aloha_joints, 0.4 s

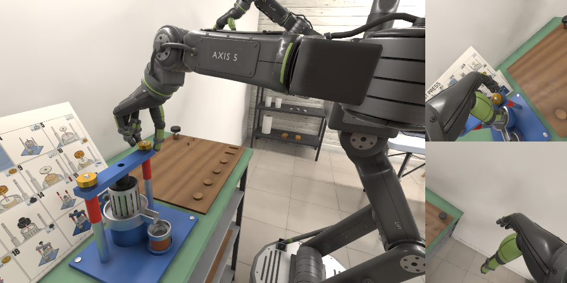R joints 119 43 -86 87 -96 89 -137, 547 -221 415, 0 0 -100, 100 0 0, 96, tips 15 -12 123, 21 106 124, 4 106 125, -13 107 122, -28 104 102. L joints 123 82 -120 98 87 -56 13, 490 447 205, -1 0 -100, -100 9 0, 44, tips 15 -17 124, 24 -75 125, 7 -78 125, -10 -41 62, -21 -40 57. Torso joints 454. Base. Camera 192 816 416, 32 -85 -41, -93 -37 4
[2.152, 1.425, -2.094, 1.718, 1.525, -0.981, 0.223, 0.46, 0.015, -0.017, 0.124, 0.024, -0.075, 0.125, 0.007, -0.078, 0.125, -0.010, -0.041, 0.062, -0.021, -0.040, 0.057, 2.078, 0.755, -1.495, 1.510, -1.670, 1.546, -2.388, 1.00, 0.015, -0.012, 0.123, 0.021, 0.106, 0.124, 0.004, 0.106, 0.125, -0.013, 0.107, 0.122, -0.028, 0.104, 0.102, 0.454, 0.000, 0.000, 0.000]

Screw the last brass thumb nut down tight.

[2.152, 1.424, -2.095, 1.717, 1.525, -0.982, 0.225, 0.43, 0.015, -0.019, 0.124, 0.023, -0.074, 0.125, 0.007, -0.075, 0.125, -0.010, -0.041, 0.065, -0.021, -0.040, 0.059, 2.078, 0.755, -1.495, 1.509, -1.670, 1.545, -2.390, 1.00, 0.015, -0.012, 0.123, 0.021, 0.106, 0.124, 0.004, 0.106, 0.125, -0.013, 0.107, 0.122, -0.028, 0.104, 0.102, 0.454, 0.000, 0.000, 0.000]
